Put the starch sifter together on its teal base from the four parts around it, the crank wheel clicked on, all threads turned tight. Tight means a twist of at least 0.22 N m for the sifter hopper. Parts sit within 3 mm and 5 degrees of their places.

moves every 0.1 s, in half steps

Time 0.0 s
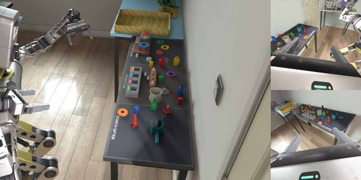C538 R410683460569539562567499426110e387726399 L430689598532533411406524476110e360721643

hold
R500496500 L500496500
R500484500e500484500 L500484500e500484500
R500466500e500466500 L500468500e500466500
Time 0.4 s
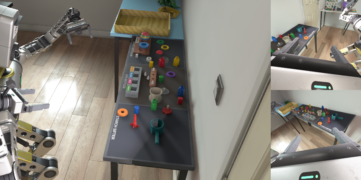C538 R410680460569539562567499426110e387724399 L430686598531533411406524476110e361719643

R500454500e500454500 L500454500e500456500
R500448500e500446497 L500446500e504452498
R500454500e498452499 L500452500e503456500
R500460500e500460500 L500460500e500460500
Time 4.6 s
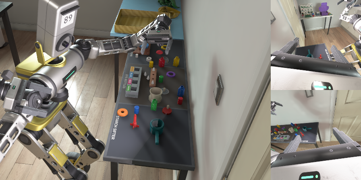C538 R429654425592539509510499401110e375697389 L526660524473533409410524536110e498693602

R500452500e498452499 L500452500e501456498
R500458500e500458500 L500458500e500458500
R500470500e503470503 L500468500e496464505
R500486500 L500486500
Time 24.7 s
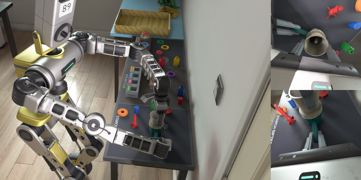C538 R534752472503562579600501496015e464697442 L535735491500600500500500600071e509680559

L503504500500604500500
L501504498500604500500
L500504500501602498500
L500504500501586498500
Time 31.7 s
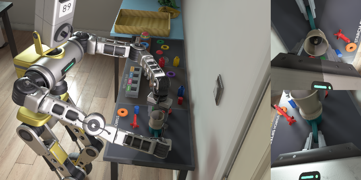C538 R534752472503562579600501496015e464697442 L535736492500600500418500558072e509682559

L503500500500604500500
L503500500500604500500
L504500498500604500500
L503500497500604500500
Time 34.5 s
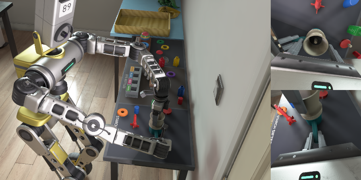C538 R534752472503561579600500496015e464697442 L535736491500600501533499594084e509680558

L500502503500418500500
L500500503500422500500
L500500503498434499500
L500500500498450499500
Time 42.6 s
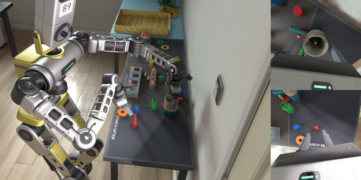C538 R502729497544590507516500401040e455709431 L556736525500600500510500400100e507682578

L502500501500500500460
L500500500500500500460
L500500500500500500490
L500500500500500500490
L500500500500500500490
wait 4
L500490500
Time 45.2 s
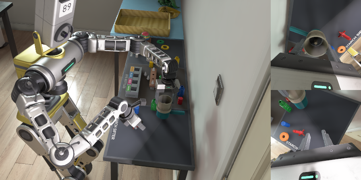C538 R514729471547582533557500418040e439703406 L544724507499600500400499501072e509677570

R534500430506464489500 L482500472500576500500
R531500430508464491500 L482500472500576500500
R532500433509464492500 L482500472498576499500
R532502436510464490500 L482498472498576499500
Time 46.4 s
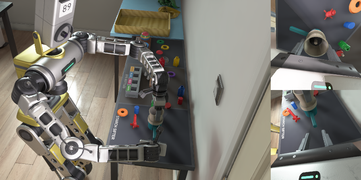C538 R529739455513563577599500483040e448703415 L533730491500600500496500600072e509678560

R501520527504486498500 L498524496
R500510513501494498500 L498512499
R499504504500498500500
R500500500
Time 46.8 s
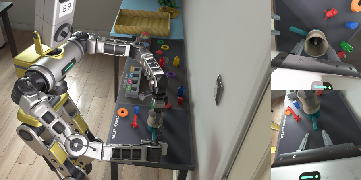C538 R529741458510561578599500487040e451703419 L533732491500600500497500600072e509679559

hold
R500500500
R501506506 L500500500
R500512513 L500504500
R501520524 L500508500
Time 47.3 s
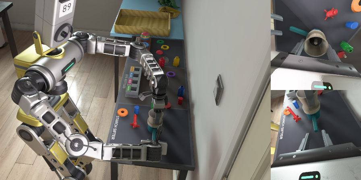C538 R529742460510562578599500487040e451703419 L533733491500600500496500600072e509680559

R502528535 L498512499
R503532541 L498512499
R503530541 L500512500
R502526533 L502508501
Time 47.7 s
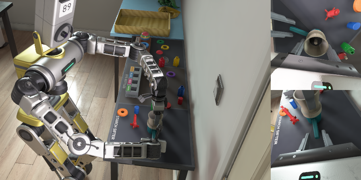C538 R529749469510561578599500487040e452707423 L533736491500600500496500600072e509681559

R501522527 L500506500
R502514517
R501508511
L500500500
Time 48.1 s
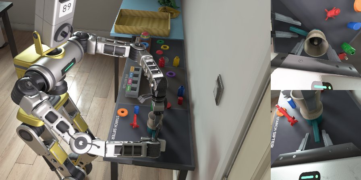C538 R530752472510562578599500487040e453708426 L533736491500600500496500600072e509681559

hold
R500500500499500502460
hold
R500500500500500500500
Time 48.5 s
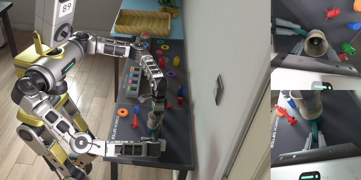C538 R530752472510562578599500487016e453708426 L533736491500600500496500600072e509681559

R500500500
hold
hold
L500500500500514500506
L500500500500528500500
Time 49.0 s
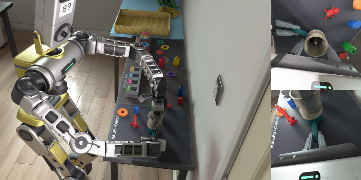C538 R530752472511562578599500486015e453708426 L533736491500600500502500600073e509681559

L500500500500534500500
L498500499500536500506
L498500499500524500500
hold
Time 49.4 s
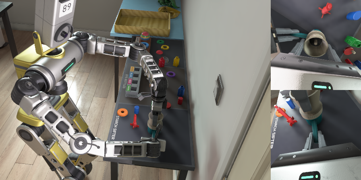C538 R530752472511562578599500486015e452708426 L533736491500600500520500598072e509681559

L500500500500504500500
hold
L500500500500504500500
L500500500500510500500
L500500500500516500500
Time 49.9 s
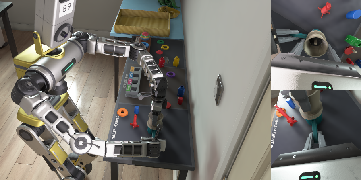C538 R530752472511562578599500486015e452708426 L533736491500600500523500597072e509681559

L500500500500520500500
L500500500500520500500
L500500500500514500500
hold
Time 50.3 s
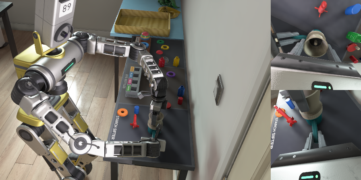C538 R530752472512562578599500485015e452708425 L533736491500600500532500595072e509681559

hold
R497498500500494500525 L498502499500506500522
hold
R497500500
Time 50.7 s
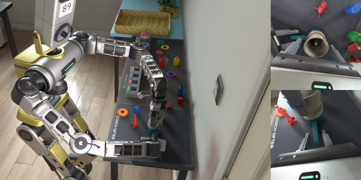C538 R530752472510562578599500486040e453708426 L532736491500600500534500594094e509681559

hold
R499494494 L502492501
R498484483 L502476501
R498466470500506500500 L502460507500494500500
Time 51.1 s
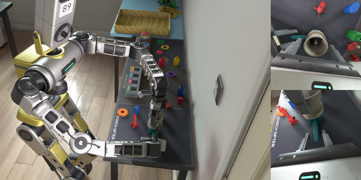C538 R530750470510562578599500487040e452707425 L533734491500600500534500594094e509680559

R499444460496514502500 L503446513499484502500
R499432463490526502500 L507450523500464503500
R498428480486538504500 L512468533500442503500
R493438502485546506500 L513488541500426503500
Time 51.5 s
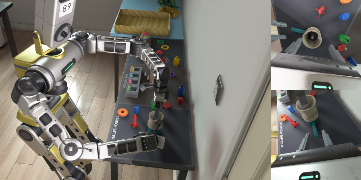C538 R529737463523567570595501469040e445704413 L534725496499600500508500600094e510676563

R484452523484550507500 L515500545499418504500
R471470541485550509500 L515506548499414504500
R460484555487550510500e489494488 L515508548499414504500
R452494562487552513500e505498504 L515510548496414505500
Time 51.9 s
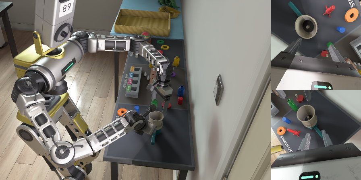C538 R524729471542576549577500436040e440701406 L537725506497600498447500585094e509677573

R450498565489552514500e520502519 L518510548495414503500
R448500564490552515500 L519510549497414503474
R448500564490552515500 L519510549497414503500
R448500564493552515500 L518510548496414502500
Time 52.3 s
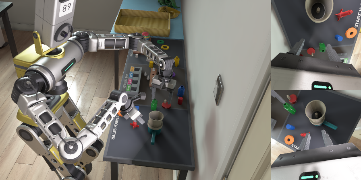C538 R512729485548584525547500412040e447702413 L541727517498600492407500536068e507679583

R449500562495550516500 L518508548496414502500
R455500551496542515500 L518508548496414502500
R468500536497528510500 L519510549496412499500
R482500519498516506500 L520512548497412497500
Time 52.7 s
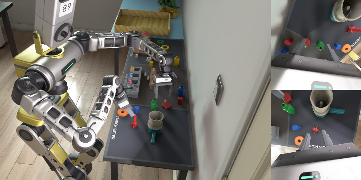C538 R503729496544589508518499402040e456703427 L545729528503599489404500471068e503680593

R492500506500508503500 L519514544496414499500
L517518540497414497500
L516524534497414497500
L515530525498416496500e493502512
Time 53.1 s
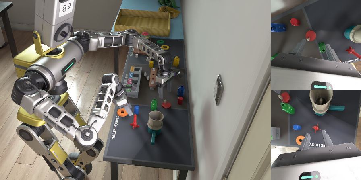C538 R502729497544590506515500401040e457703428 L549733536512599491442500419068e500682599

L515536517498418496500e497504503
L511532512500432497500e500510497
L505526507500452497500
L503516503501472498500
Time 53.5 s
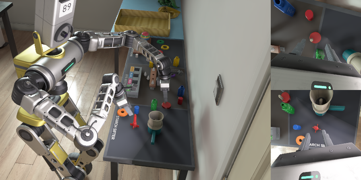C538 R502729497544590506515500401040e457703428 L552740539517598498489500401068e500683599

L501506498500490500500
hold
hold
hold
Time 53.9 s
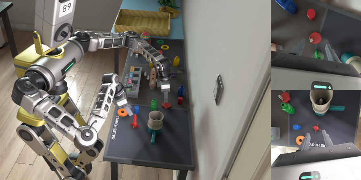C538 R502729497544590506515500401040e457703428 L552741539517598499493500400068e500684598

R507510501 L502510501
R512522502 L506522502
R519536505500498500500 L510540500
R523546506 L513552500
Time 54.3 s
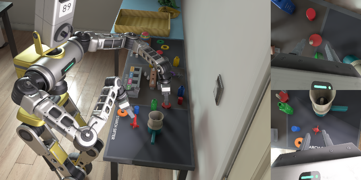C538 R505735498543590507516500401040e456705429 L553747539517599499493500400068e500686597

R525546505 L512550502
R520538504 L509542502
R512526502 L506528499
R507514501 L503516500
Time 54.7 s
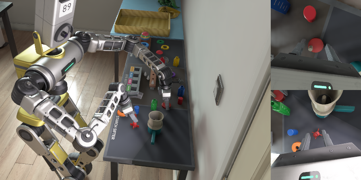C538 R509742498543590507516500401040e455707430 L555755539517599499493500400068e500689595

hold
R500502500
R500500500500500500460 L500500500500500500460
L500500500500500500460
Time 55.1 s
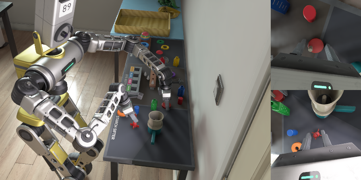C538 R509743499544590507516500401019e455708430 L555756540517599499493500400052e500689595

L500500500500500500460
L500500500500500500490
L500500500500500500490
L500500500500500500490
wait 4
R500486500 L500484500
R500466500500502500500 L500466500
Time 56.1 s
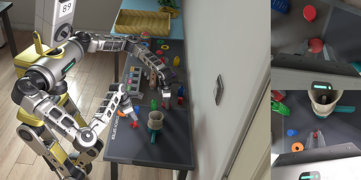C538 R509742498544590507516500401012e455707430 L555755540517599499493500400051e500689595

R503440497500504500500 L500438500
R509420495500504500500 L498416499
R522412489500504500500 L500402497500502500500
R537416483500506500500 L497400495
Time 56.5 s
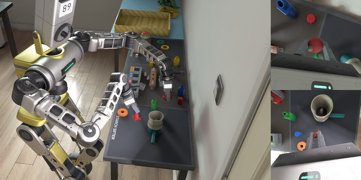C538 R511726497544590505513500401012e460700431 L555738539517598499492500400051e501683597

R551430475500506500500 L495402493
R558446473500506500500 L495410493
R550466476500504500500 L496432492500502500500
R537482483 L497456495
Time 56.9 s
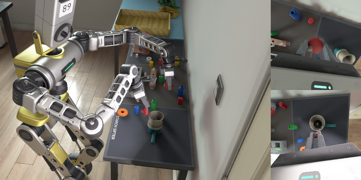C538 R522714492543590504509500400012e463691432 L554719538518598499491500400051e502676596

R519492492 L498480496
L500494500
R500502500500502500500
hold
